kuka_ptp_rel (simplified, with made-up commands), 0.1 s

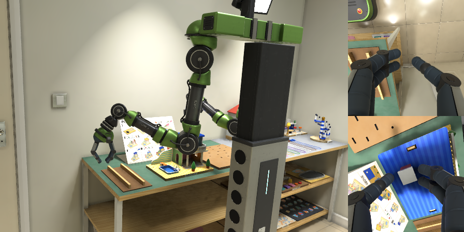R joints -18 12 108 -26 -87 -153, 551 -128 238, -3 -11 -99, -96 29 0, 39, tips 0 -29 146, 12 28 146, -12 27 146. L joints 53 -1 118 -17 -81 -155, 306 570 208, 0 0 -100, 17 99 0, 18, tips 0 18 146, 12 -17 147, -12 -17 147. Torso joints 744. Base. Camera -936 1049 680, 81 -56 -19, -56 -83 5

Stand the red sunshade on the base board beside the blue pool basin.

R: PTP_REL {A1 0.91, A2 0.48, A3 1.62, A4 0.18, A5 -1.69, A6 -0.90}
R: GRIP(39.6)
